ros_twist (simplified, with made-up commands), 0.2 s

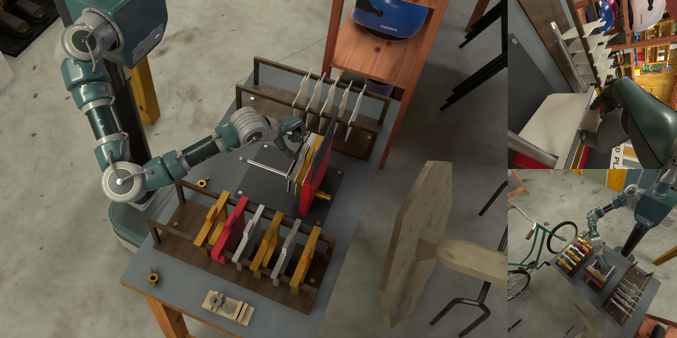R 581 24 989, 58 9 -81, -13 99 2, 22, tips 15 20 124, 15 72 125, 7 43 71, -10 40 63, -22 39 57. Base. Camera 878 -735 2048, -28 49 -82, 86 50 0

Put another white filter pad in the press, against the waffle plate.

twist: {linear: {x: 0.000, y: 0.000, z: 0.000}, angular: {x: 0.00, y: 0.00, z: 0.00}}
gripper: {position: 0.021}
thumb: {thumb_x: 0.004, thumb_y: -0.018, thumb_z: 0.003}
index: {index_x: -0.002, index_y: 0.011, index_z: 0.003}
middle: {middle_x: 0.000, middle_y: 0.000, middle_z: 0.000}
ring: {ring_x: 0.000, ring_y: 0.000, ring_z: 0.000}
little: {little_x: 0.000, little_y: 0.000, little_z: 0.000}
cmd_vel: {linear: {x: 0.000, y: 0.000}, angular: {z: 0.00}}
